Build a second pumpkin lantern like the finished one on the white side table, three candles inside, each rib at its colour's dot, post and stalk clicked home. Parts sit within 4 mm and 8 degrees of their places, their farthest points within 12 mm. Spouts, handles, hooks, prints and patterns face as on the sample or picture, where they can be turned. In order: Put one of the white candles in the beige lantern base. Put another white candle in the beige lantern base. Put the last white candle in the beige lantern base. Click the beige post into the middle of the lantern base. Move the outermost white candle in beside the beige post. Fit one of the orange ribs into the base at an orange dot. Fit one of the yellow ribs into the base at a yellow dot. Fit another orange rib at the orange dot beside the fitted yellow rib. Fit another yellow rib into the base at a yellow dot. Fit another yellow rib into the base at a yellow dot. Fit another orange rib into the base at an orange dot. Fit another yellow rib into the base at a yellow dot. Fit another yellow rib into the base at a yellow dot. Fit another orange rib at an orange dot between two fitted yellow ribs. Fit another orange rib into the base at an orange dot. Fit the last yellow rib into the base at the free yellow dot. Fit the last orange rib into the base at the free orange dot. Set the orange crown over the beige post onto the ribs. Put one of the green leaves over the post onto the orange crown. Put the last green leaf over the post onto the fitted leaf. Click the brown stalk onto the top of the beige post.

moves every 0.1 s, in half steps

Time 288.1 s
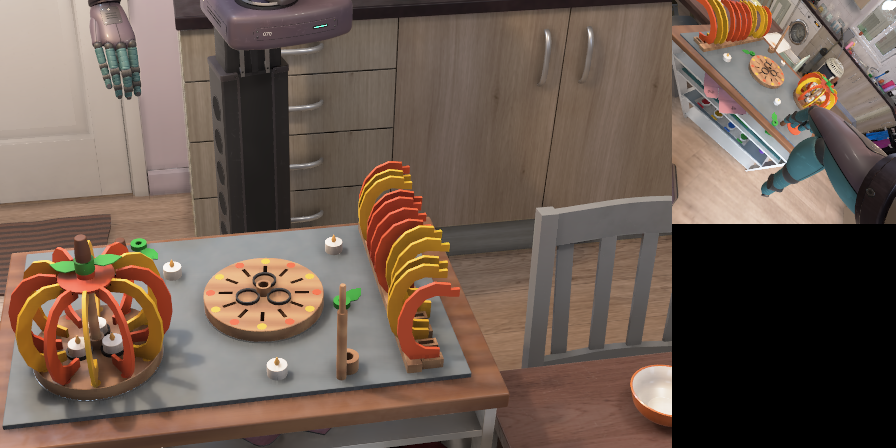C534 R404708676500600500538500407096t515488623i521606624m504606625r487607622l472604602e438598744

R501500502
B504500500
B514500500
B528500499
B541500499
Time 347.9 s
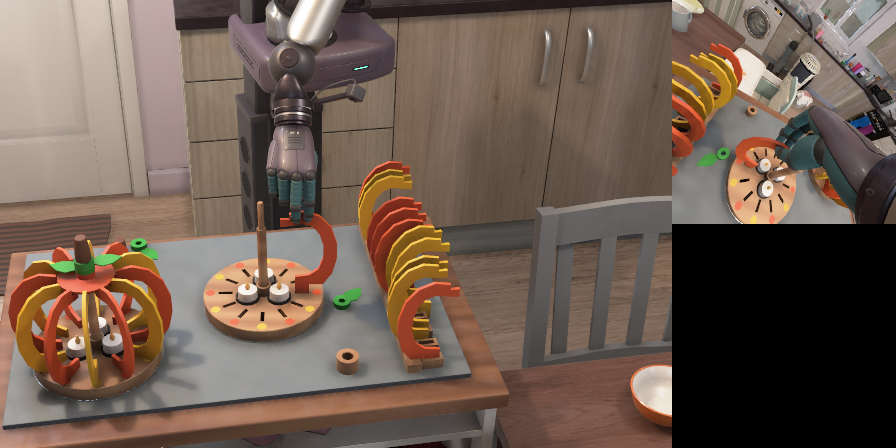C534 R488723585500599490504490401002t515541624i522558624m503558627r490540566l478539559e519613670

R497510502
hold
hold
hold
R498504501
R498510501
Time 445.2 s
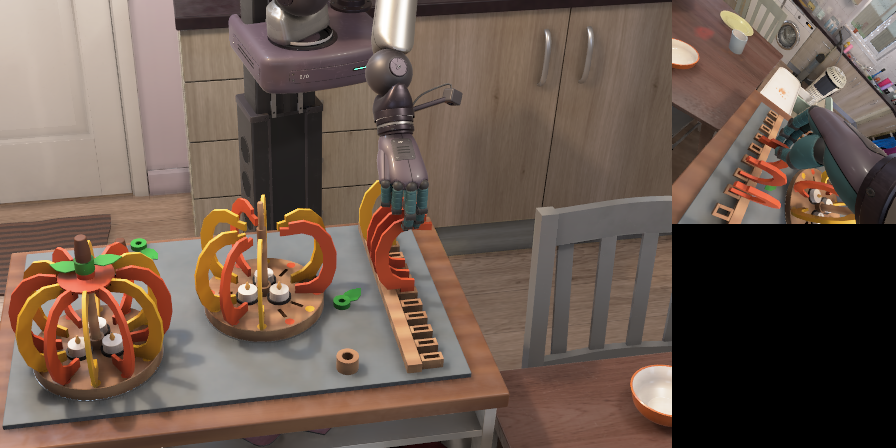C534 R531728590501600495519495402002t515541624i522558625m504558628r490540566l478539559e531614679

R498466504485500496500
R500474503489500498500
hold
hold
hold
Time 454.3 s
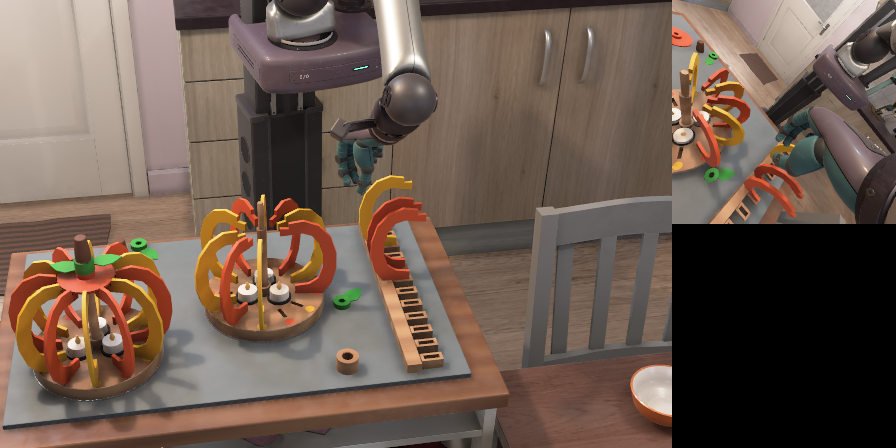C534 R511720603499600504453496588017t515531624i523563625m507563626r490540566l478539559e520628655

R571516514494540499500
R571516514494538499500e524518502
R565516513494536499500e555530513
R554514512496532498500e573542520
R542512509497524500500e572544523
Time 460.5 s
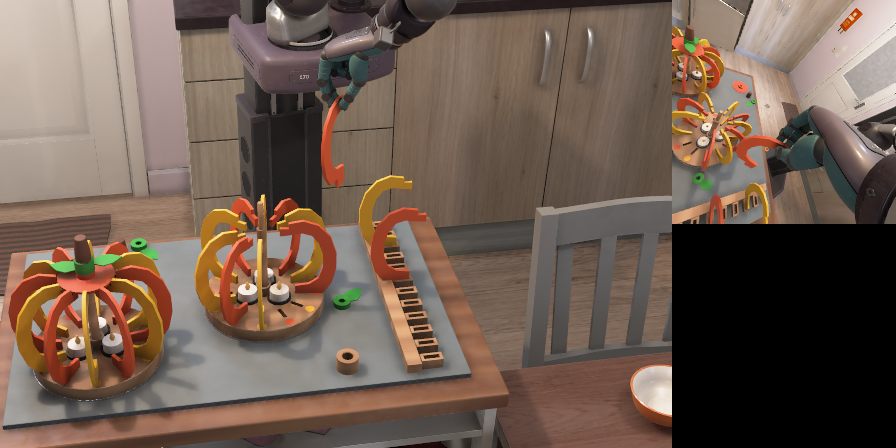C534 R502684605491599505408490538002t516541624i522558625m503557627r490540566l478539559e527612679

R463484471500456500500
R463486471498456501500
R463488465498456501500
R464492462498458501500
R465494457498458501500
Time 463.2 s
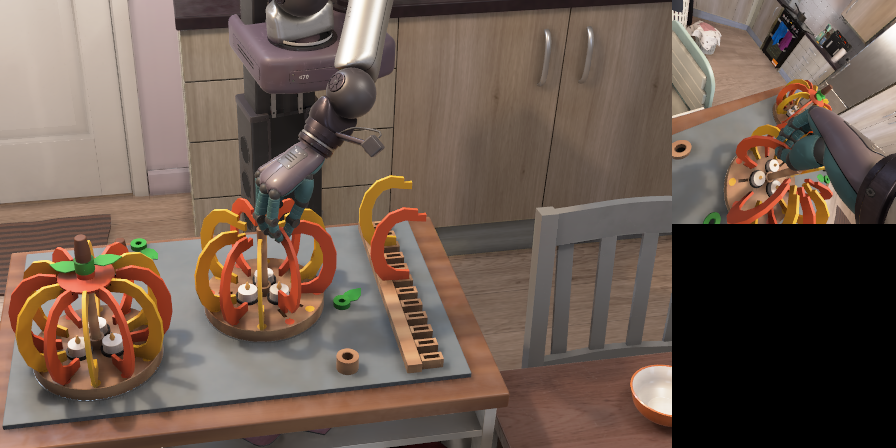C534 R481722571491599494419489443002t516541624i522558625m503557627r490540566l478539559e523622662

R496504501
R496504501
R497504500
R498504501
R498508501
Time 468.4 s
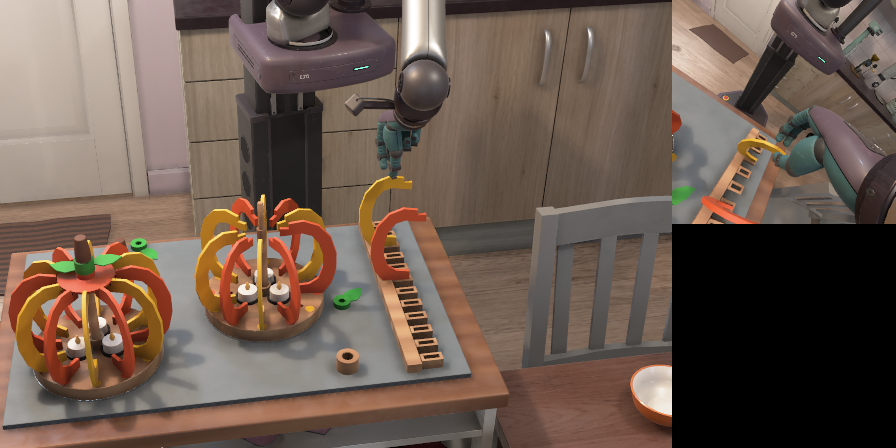C534 R525724622500600500482500598016t515532624i524562625m506562625r490540566l478539559e536626670

R502506506
R498500504500502500500
R497500502
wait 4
R496500501
hold
hold
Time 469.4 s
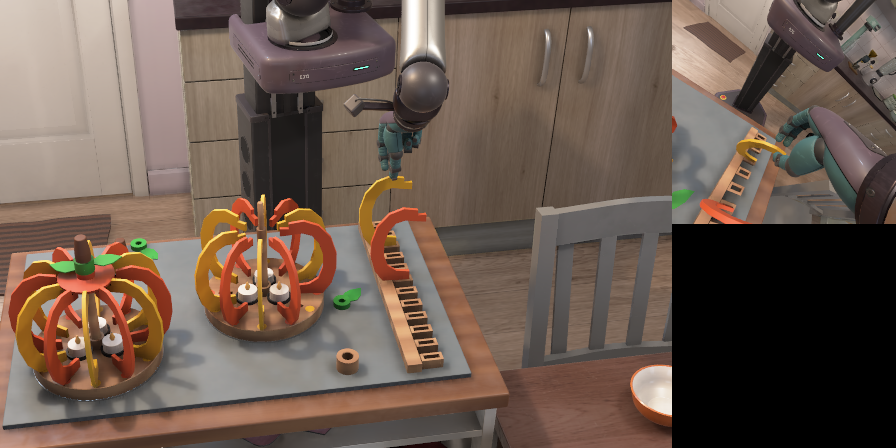C534 R525724623500600500484500599016t515532624i524562625m506562625r490540566l478539559e536626670

R497508502
R497518502
R497524502502500499500
R498524501
R498520501
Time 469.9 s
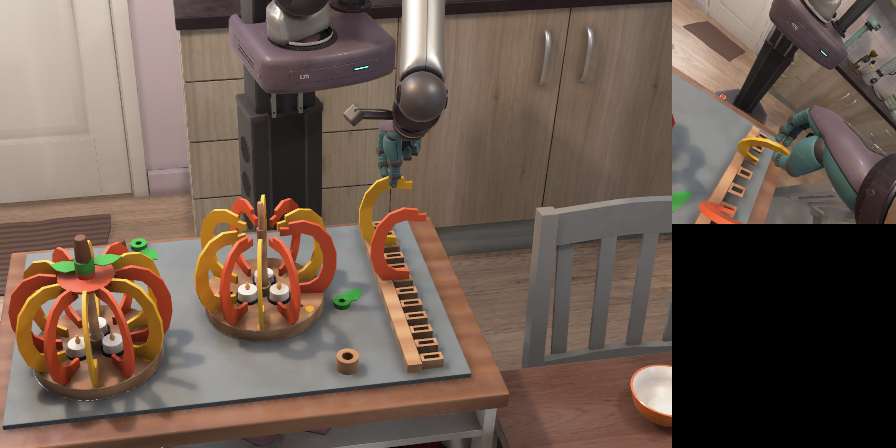C534 R525729623500600501484499599016t515532624i524562625m506562625r490540566l478539559e537628668

R498514501
R496508501
hold
hold
R498498501
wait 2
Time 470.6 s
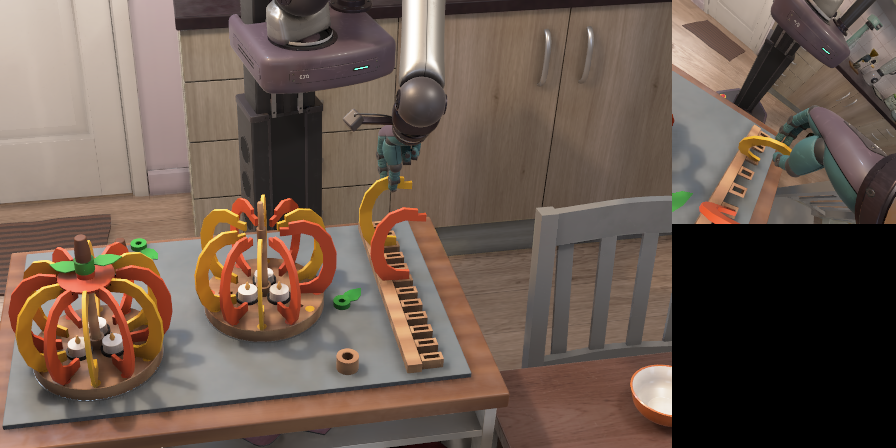C534 R525730623500600501484499599016t515532624i524562625m506562625r490540566l478539559e537629668

hold
Rt500504500i498497499m499497500
hold
Rt500504500
Rt500505500i499498500m499497500
Rt501506499i500498500
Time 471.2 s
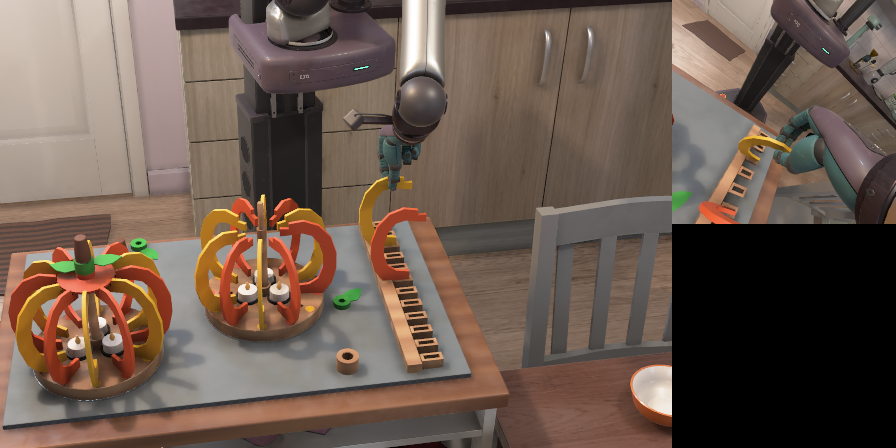C534 R525730623500600501484499599008t515536624i522559624m505559625r490540566l478539559e537629668

Rt501506499i500497500m499497500
Rt501505499i500497499m499497500
Rt501507498i499497499
Rt500508498i499496499m499497500
Rt500508498
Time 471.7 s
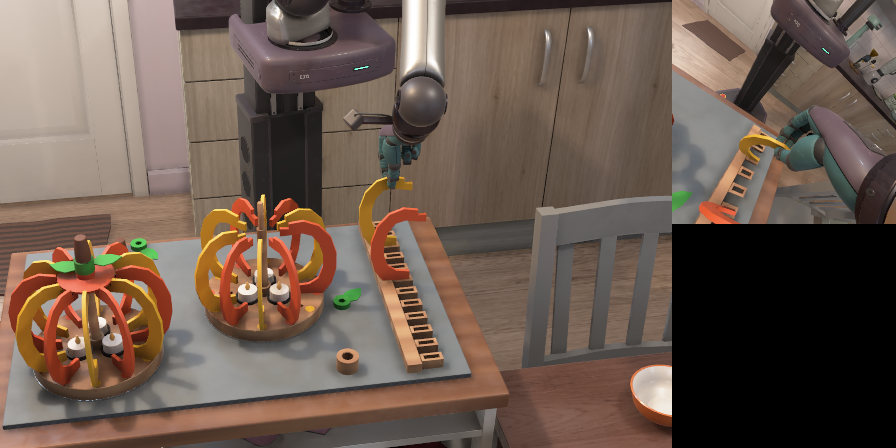C534 R525730623500600501484499599002t516540624i521558624m504557626r490540566l478539559e537629668

Rt500509497m500497500
Rt500510497m501496499
Rt500511496m501495498
R497498502
R497488500503500500500
R497474500507500500500
R497466500510500500500
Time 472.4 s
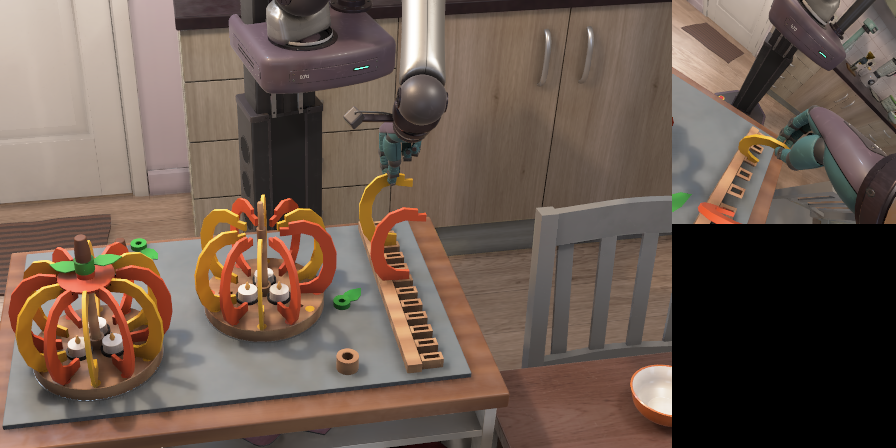C534 R525728623500600503484497599002t515541624i521558625m504557627r490540566l478539559e537629667

R497464500511500502500
R498474501
hold
hold
hold
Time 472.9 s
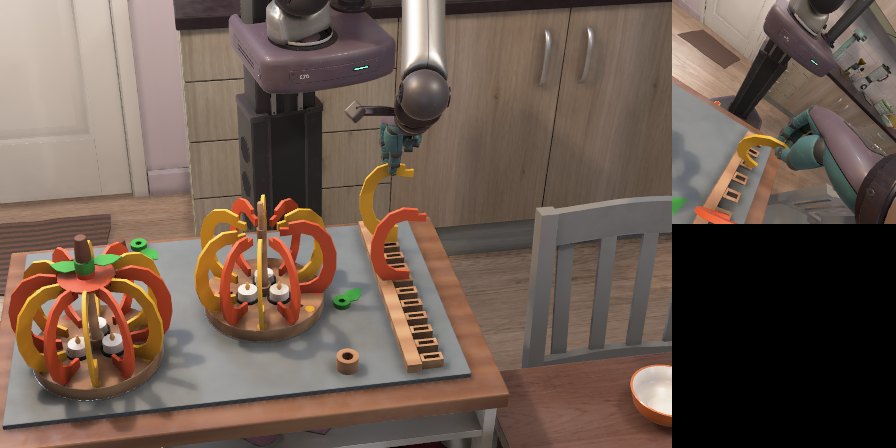C534 R525724623499600507484493598001t515541624i521558625m504556627r490540566l478539559e536628667

R494470499500496500500
R491440494500490500500
R485414486500476500500
R480408480500466500500
R476414475500458500500
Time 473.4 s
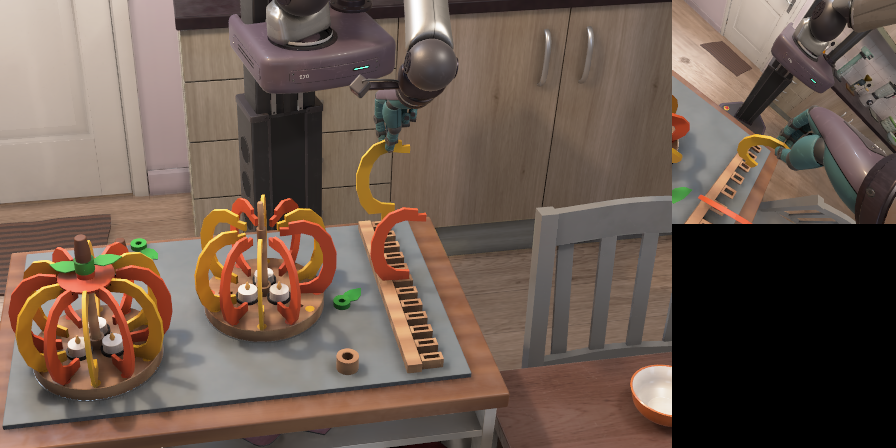C534 R523709620498600507469493595001t515541624i521558625m504556627r490540566l478539559e533623670

R475426474500456500500
R475440474501454502500
R475448474501454502500
R475456474500454500500
R473460475500454500500
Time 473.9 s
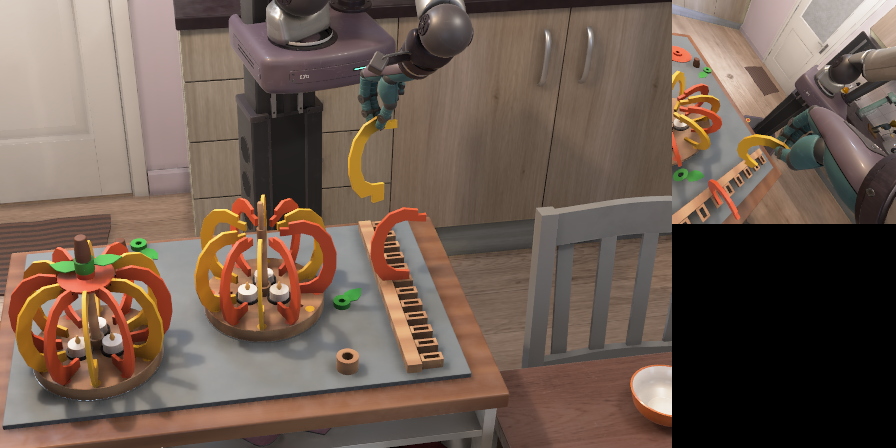C534 R518696614496600506437492578001t515541624i521558625m504556627r490540566l478539559e531619673

R473464475500454500500
R473466475500454503500
R472468473498456501500
R473472475498456501500
R473474475500454500500
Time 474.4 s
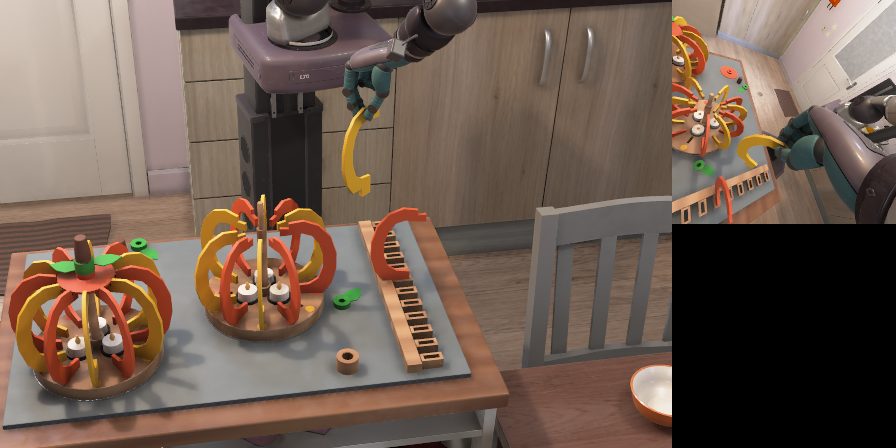C534 R512689608493600504414492551001t515541624i521558625m504556627r490540566l478539559e529615677

R475476474500454500500
R475476474500454500500
R473478475498456501500
R473480475498456501500
R473482475498454501500
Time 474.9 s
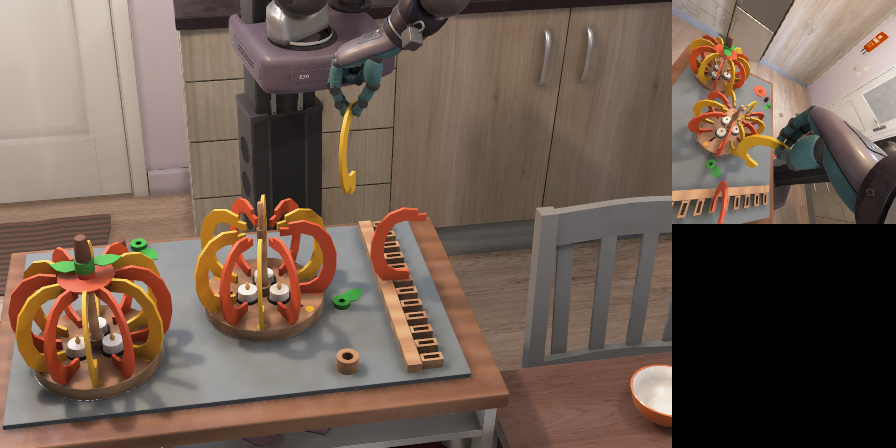C534 R507684601492600502402492518001t515541624i521558625m504556627r490540566l478539559e526610681

R472484473500454500500
R473486475500454500500
R473488475500456500500
R473490475498456501500
R472492473498454501500
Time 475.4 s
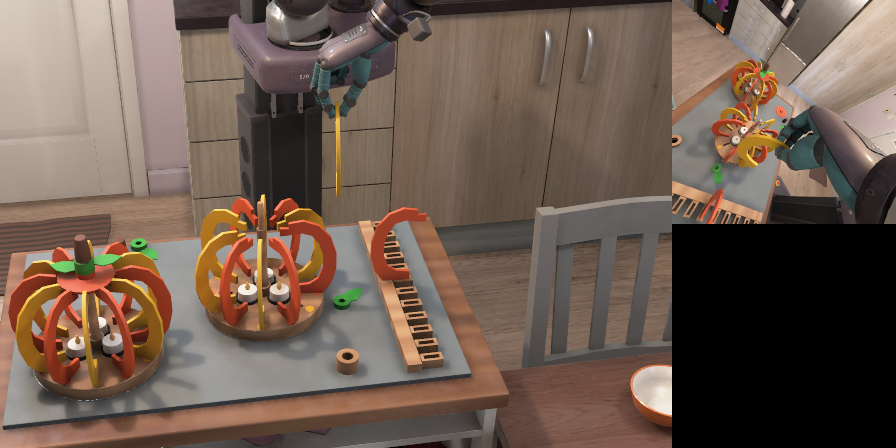C534 R502682595492600499402492482001t515541624i521558625m504556627r490540566l478539559e520605686

R472492473498454501500
R473494475498454501500
R473496475500456500500
R475500474500456500500
R475502474499454498500
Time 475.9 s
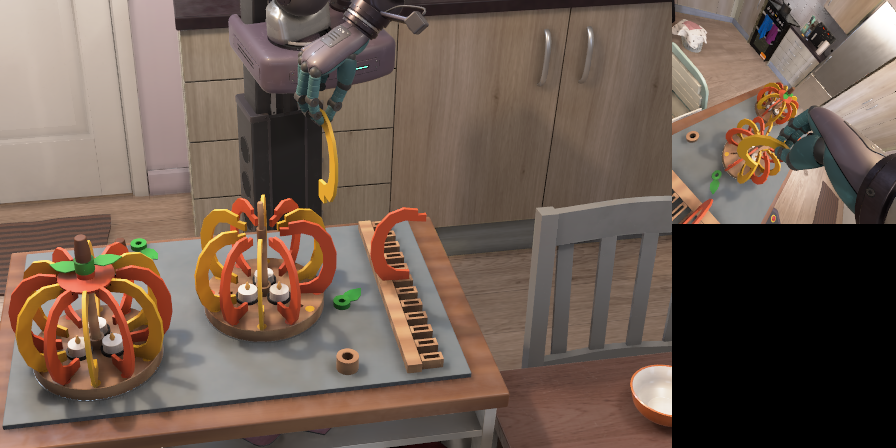C534 R496681588492600496415491449001t515541624i521558625m504556627r490540566l478539559e513601689

R473506475497454500500
R472508476497454500500
R473514475498456501500
R473518475500456500500
R473526475500456500500
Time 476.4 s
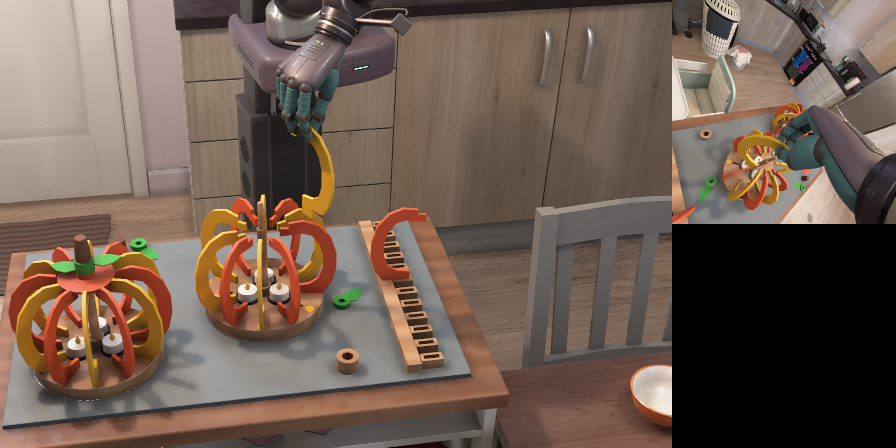C534 R491685582494600494438491422001t515541624i521558625m504556627r490540566l478539559e506598689

R473536475499454498500
R475560477497458500500
R477584480497464500500
R485610486500476500500
R491622494499488498500
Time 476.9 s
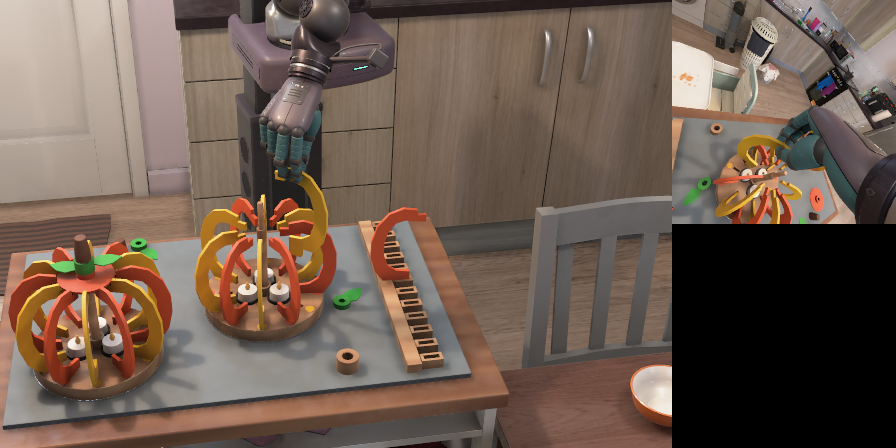C534 R486702577496600492462491408001t515541624i521558625m504556627r490540566l478539559e502601681

R497622500499496498500
R498608504
R498578504
R498548504
R497522502
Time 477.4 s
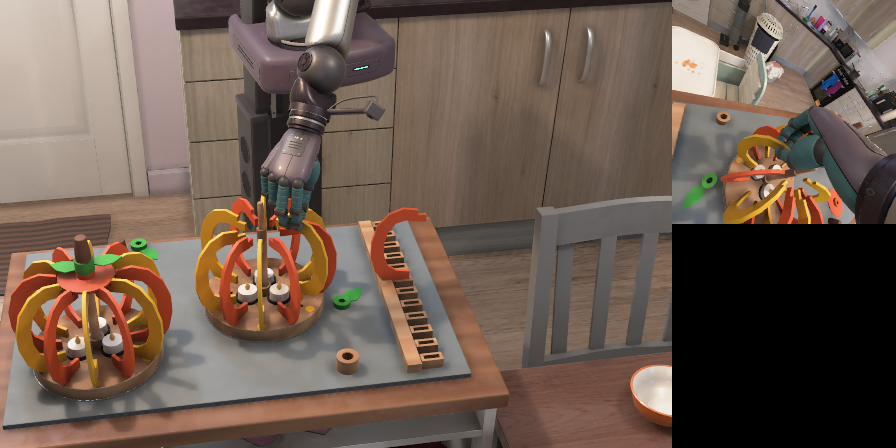C534 R486722577496600491463491408001t515541624i521558625m504556627r490540566l478539559e512610669

R500510503
hold
hold
hold
hold
R497500500
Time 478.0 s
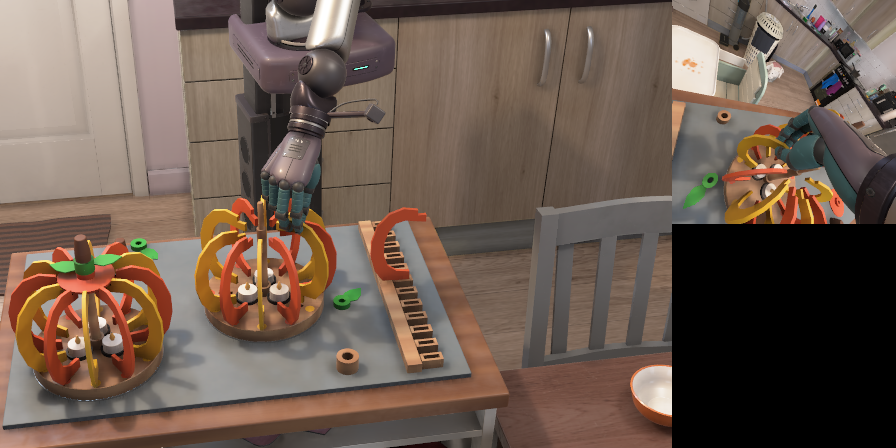C534 R486723577496600491462491408001t515541624i521558625m504556627r490540566l478539559e513611668

R496502498
hold
R498504501
R500506503
R500508503
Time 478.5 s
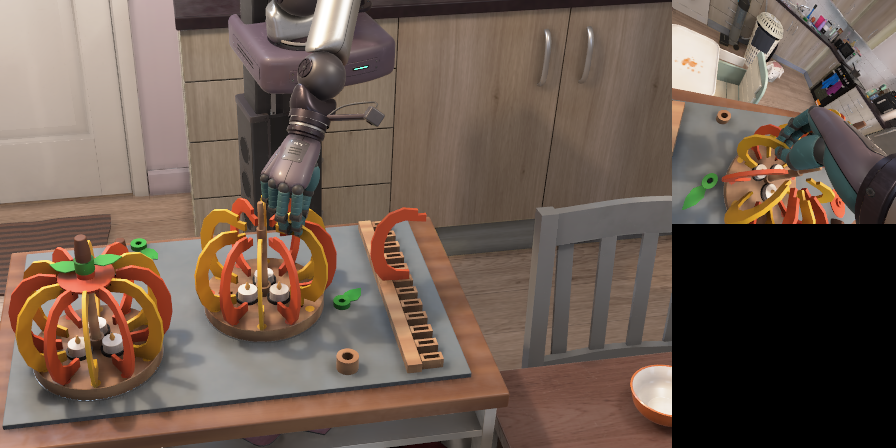C534 R486724577496600491463491408001t515541624i521558625m504556627r490540566l478539559e513612668

R498508501
R498508501
hold
hold
R497500502
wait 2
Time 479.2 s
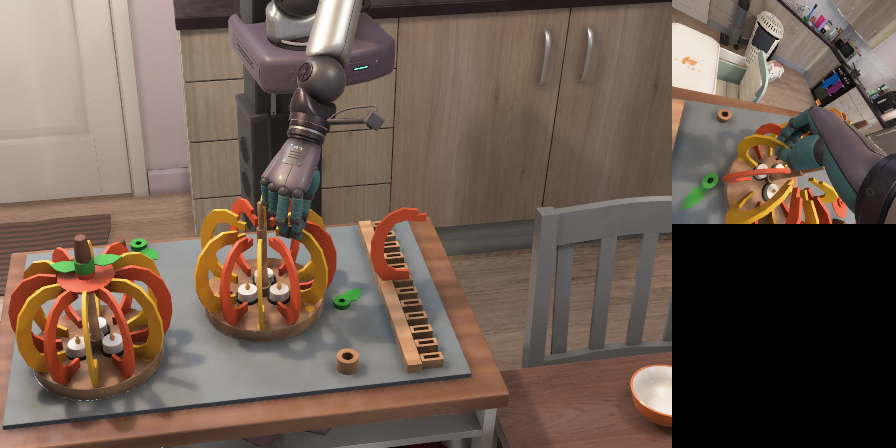C534 R486725577496600491462491408001t515541624i521558625m504556627r490540566l478539559e514613667

R498504501
R498510501
R498516501
R498516501
hold
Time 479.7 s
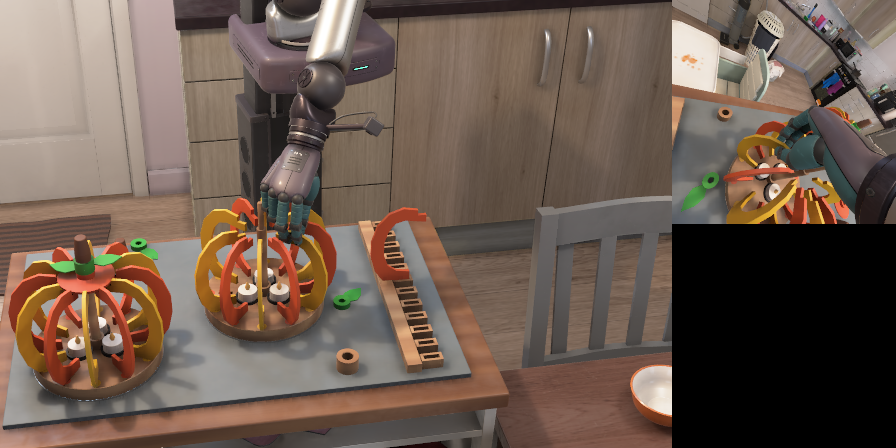C534 R486728577496600491463491408001t515541624i521558625m504556627r490540566l478539559e515615665

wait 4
R500500503
hold
hold
hold
R498498501t499501499i500498499m500499499
R498494501t499500500i500499500m500499500
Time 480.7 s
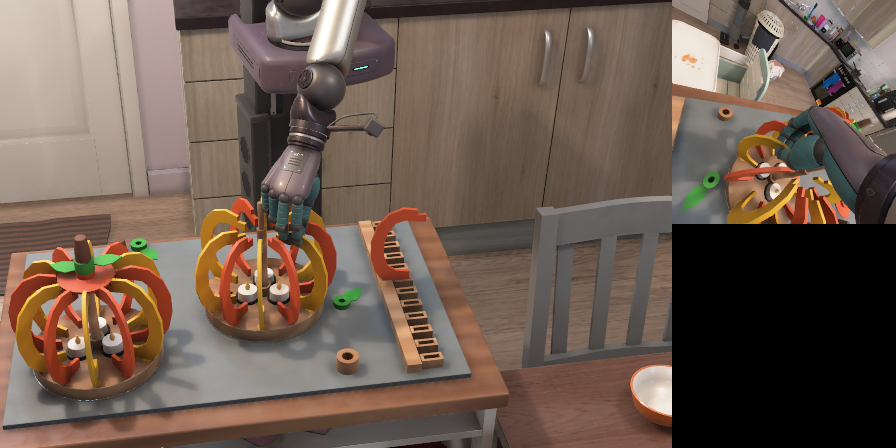C534 R486728577496600491462491408002t515541624i521559625m504557626r490540566l478539559e516615665

R500476503t500498500i500502500m500502500
R504458505500496500500t500497500i500505500m499504500
R528456517500488500500t500493500i500507500m500507499
R555468529503480500500t500493500i501505500m501505499
R585484543506470498500i502500500m502502499
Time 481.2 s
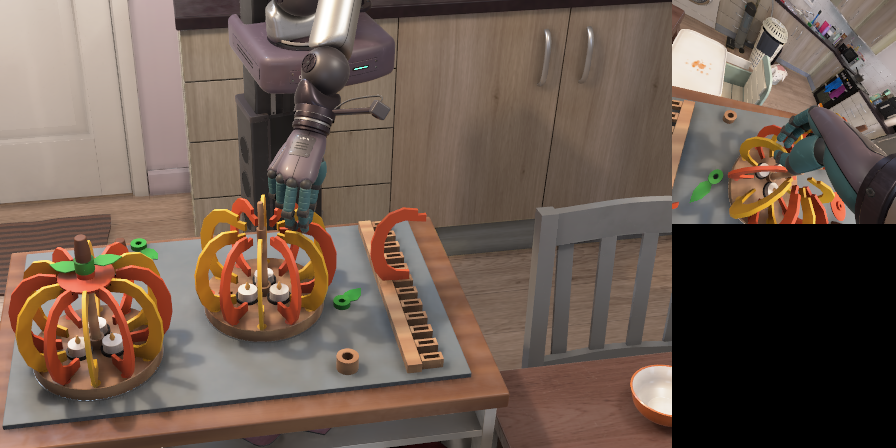C534 R491722579497600492468491406015t515534624i521565625m504563626r490540566l478539559e513610671

R604496552506462498500i502497500m502500499
R611502557506458498500
R613508557507458500500m501500500
R613510557509458498500
R608512554509460498500
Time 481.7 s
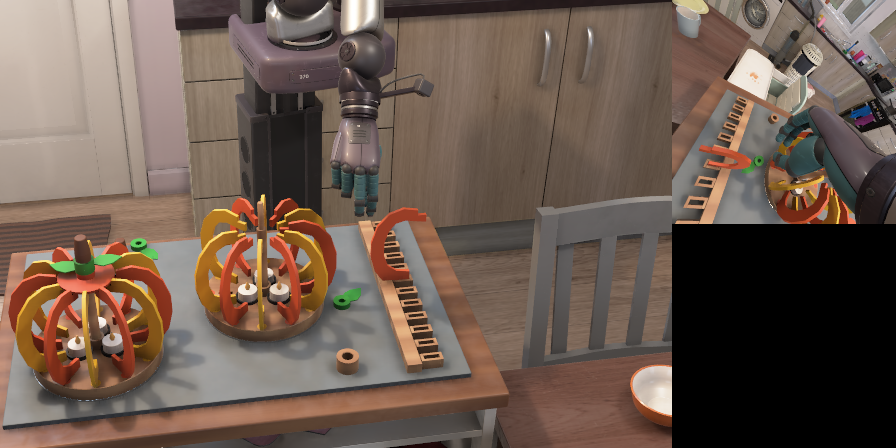C534 R516722591499600496499496400016t515532624i523562625m506563625r490540566l478539559e511605678

R589510545507466500500
R567508535504474499500
R538504521
R516502511502494499500
hold
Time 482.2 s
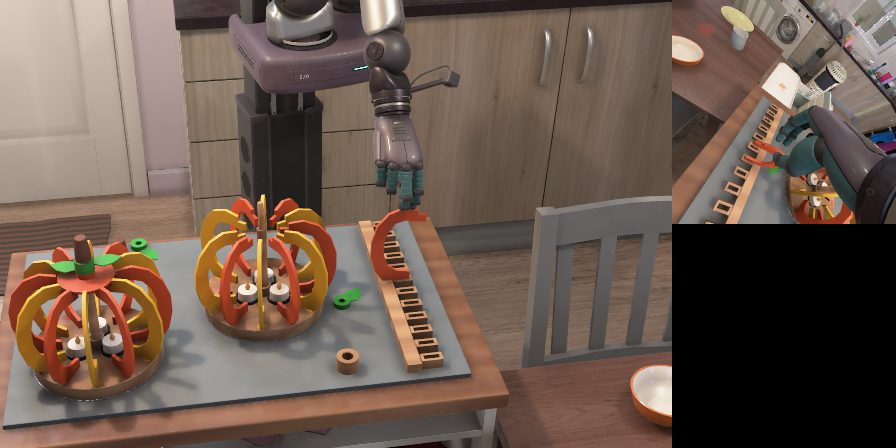C534 R530724598500600500517500401016t515532624i523562625m506563625r490540566l478539559e510604679

hold
hold
hold
R496508501
R496518501
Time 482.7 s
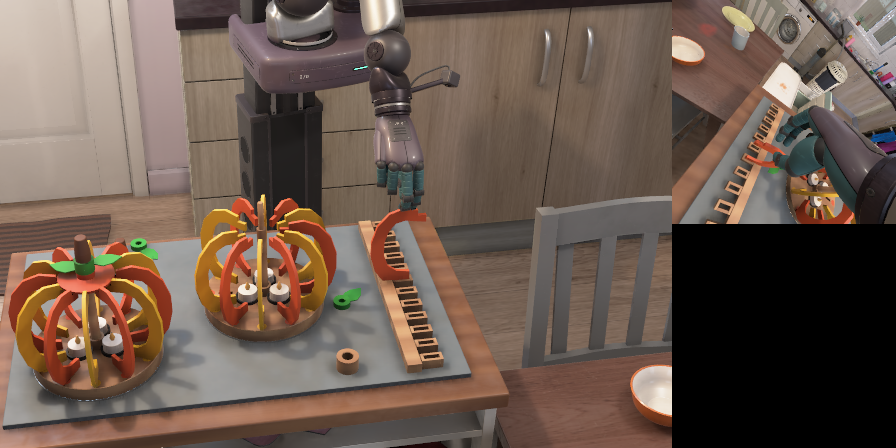C534 R530725598500600500517500401016t515532624i523562625m506563625r490540566l478539559e510604679

R496524501
R498524501
R498520501
R497514502
hold
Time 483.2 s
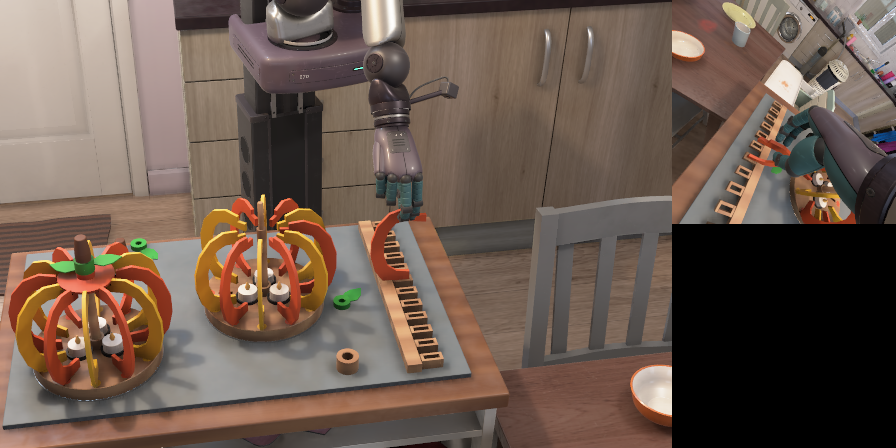C534 R530730598500600500517500401016t515532624i523562625m506563625r490540566l478539559e514607676

R497502502
hold
R498500501
hold
Rt500503501i499498500m499497500
Rt500504500i498497499
Rt500505500i498497499
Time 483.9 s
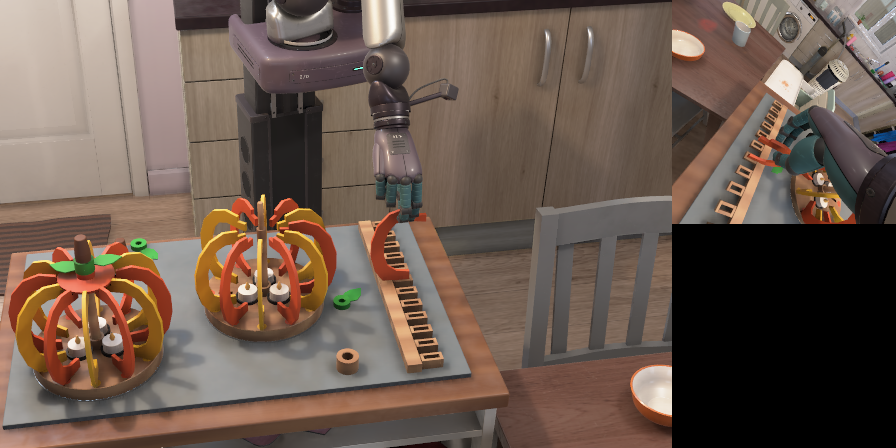C534 R530730598500600500517500401012t515534625i522560625m505561625r490540566l478539559e515607676

Rt501507499i499496499m499497500
Rt501507499
Rt501506499i500497500m499497500
Rt501507498
Rt500508497i500497499m499497500
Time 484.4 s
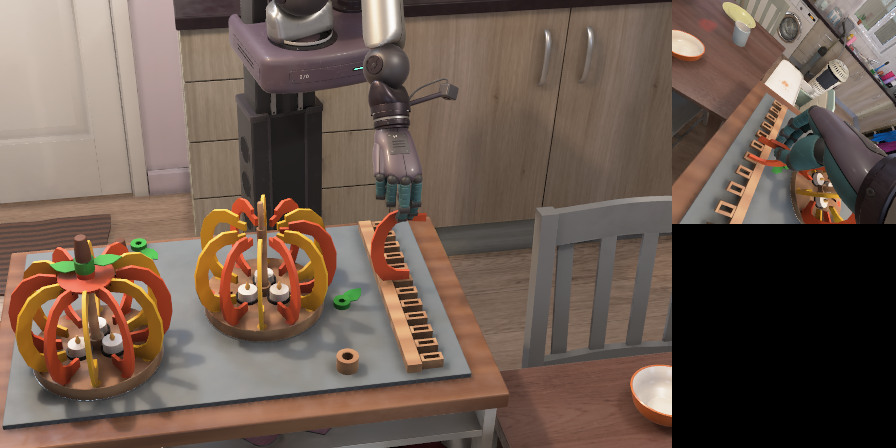C534 R530730598500600500517500401003t516540624i521558625m504558626r490540566l478539559e515607676

Rt500509497i500496499
Rt500510497
Rt500509497m501497500
Rt500510497
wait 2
R497486502494500499500
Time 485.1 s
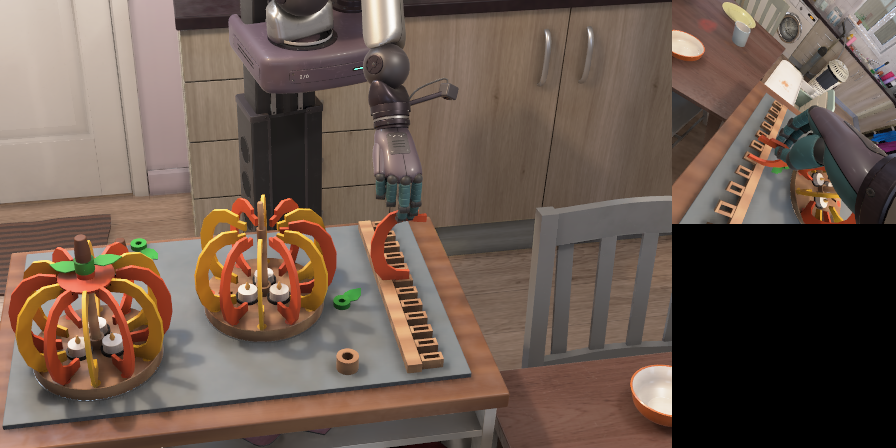C534 R530730598500600500517500401002t516541624i522558625m504558627r490540566l478539559e515607676

R497474502489500498500
R499464506485500496500e535494543
R499464506485500496500
R498476504
hold
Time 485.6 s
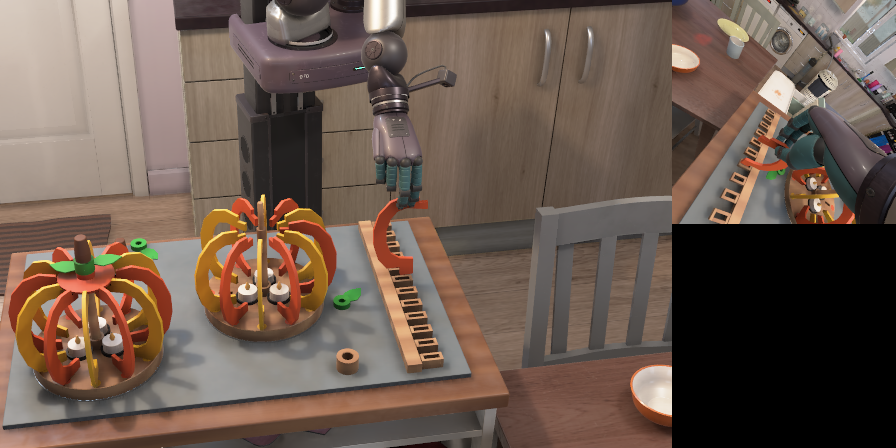C534 R530724598502600491516491402002t516542624i522558625m504558627r490540566l478539559e521606684

R497496500
hold
hold
R493470500
R487438500
